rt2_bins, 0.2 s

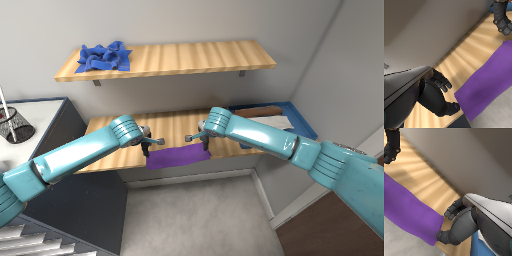R 536 -104 70, -7 0 -100, 100 1 -7, 40, tips 16 19 124, 21 74 125, 4 74 126. L 532 114 70, -7 1 -100, -100 -1 7, 40, tips 15 -19 124, 21 -74 126, 4 -74 126. Base. Camera 124 -9 613, 67 -8 -74, -12 -99 0

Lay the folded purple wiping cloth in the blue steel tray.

0 118 129 128 127 101 128 149 128 128 128 128 128 128 128 128 128 119 128 128 128 99 128 149 128 128 128 128 128 128 128 128 128 128 128 128
